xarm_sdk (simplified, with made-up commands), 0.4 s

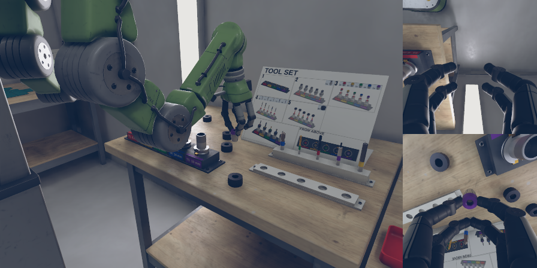R 464 -178 136, 13 -6 -99, 36 93 0, 17, tips 19 -16 146, 18 17 146, -18 6 143, -18 -6 143. L 360 456 160, 14 0 -99, 0 100 0, 42, tips 18 29 146, 18 -29 146, -18 -29 147, -18 29 147. Base. Camera -162 -595 425, 68 63 -38, 66 -75 -4
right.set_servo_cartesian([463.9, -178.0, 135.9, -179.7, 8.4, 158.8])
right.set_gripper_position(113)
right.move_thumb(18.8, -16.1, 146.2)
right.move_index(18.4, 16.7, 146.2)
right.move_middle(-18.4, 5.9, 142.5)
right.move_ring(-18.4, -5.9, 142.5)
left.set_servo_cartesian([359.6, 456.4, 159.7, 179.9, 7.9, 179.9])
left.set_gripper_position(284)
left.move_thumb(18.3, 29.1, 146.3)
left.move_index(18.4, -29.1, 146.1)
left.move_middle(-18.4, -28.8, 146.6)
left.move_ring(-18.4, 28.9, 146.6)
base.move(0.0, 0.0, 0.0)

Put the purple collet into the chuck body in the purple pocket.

right.set_servo_cartesian([437.8, -86.3, 158.5, -180.0, 7.8, 159.7])
right.set_gripper_position(15)
right.move_thumb(18.8, -2.6, 140.9)
right.move_index(18.4, -3.3, 138.1)
right.move_middle(-18.4, -2.6, 139.1)
right.move_ring(-18.4, 2.6, 139.1)
left.set_servo_cartesian([359.4, 456.7, 159.8, 179.9, 7.9, 179.9])
left.set_gripper_position(286)
left.move_thumb(18.3, 29.2, 146.3)
left.move_index(18.4, -29.3, 146.1)
left.move_middle(-18.4, -29.1, 146.6)
left.move_ring(-18.4, 29.2, 146.6)
base.move(0.0, -0.1, 0.0)
